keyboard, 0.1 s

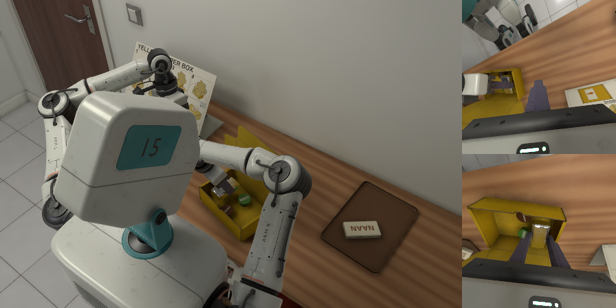R -16 991 819, 33 91 27, -62 0 78, 43. L -156 903 936, 16 97 -18, -62 24 74, 0. Base. Camera 1064, 0 72 69, 100 0 0

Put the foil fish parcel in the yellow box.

R> f10 x2
